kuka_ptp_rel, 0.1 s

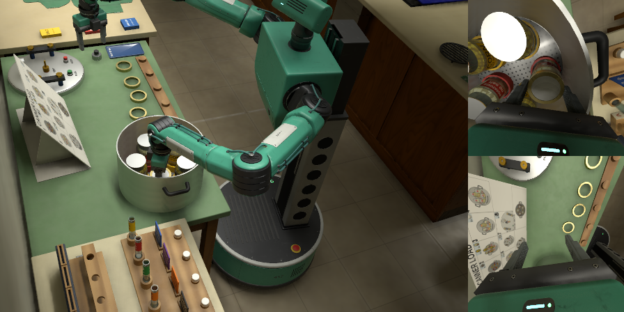R joints 107 27 -97 57 -78 99 -91, 749 -256 345, 0 0 -100, -87 -50 0, 79. L joints 104 47 -114 109 94 -74 -139, 552 232 140, 1 0 -100, 31 95 0, 72. Torso joints 588. Base. Camera 698 1337 1392, -24 -66 -71, -97 22 12

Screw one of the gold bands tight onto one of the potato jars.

L: PTP_REL {A1 0.16, A2 0.10, A3 -0.05, A4 0.18, A5 -0.11, A6 0.10, A7 -6.95}
L: GRIP(62.0)
